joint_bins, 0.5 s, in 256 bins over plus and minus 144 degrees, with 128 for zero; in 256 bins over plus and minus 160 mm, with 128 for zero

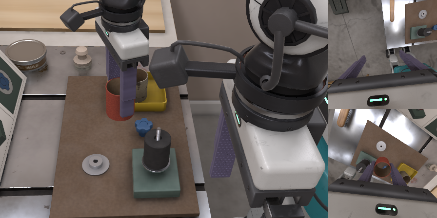R joints 105 25 -85 88 -77 101 -136, 474 -96 163, 1 0 -100, 35 -94 0, 53. L joints -13 138 43 102 140 -96 40, 357 259 304, 0 0 -100, 0 -100 0, 128. Torso joints 329. Base. Camera 478 494 685, -11 -73 -68, -99 9 7

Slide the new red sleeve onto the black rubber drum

131 122 131 133 133 129 140 87 128 128 128 128 128 128 128 255 128 128 128 128
